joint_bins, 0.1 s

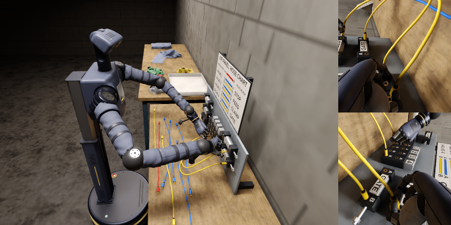R joints 55 58 -61 82 106 -33 -111, 677 -321 235, 81 -6 -58, 0 99 -10, 1, tips 19 36 106, 18 61 108, 7 45 62, -10 43 56, -22 42 51. L joints 68 15 -98 64 65 -16 -42, 672 -30 103, 66 -1 -75, 1 100 0, 3, tips 18 -34 107, 19 -58 108, 7 -45 62, -10 -44 55, -22 -42 50. Torso joints 784. Base. Camera 320 -1067 989, 7 84 -54, 100 -7 1

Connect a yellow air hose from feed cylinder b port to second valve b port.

131 126 126 125 126 125 133 0 128 128 128 128 128 128 128 128 128 128 128 128 128 128 128 131 126 123 124 144 130 117 0 128 128 128 128 128 128 128 128 128 128 128 128 128 128 128 128 128 128 128
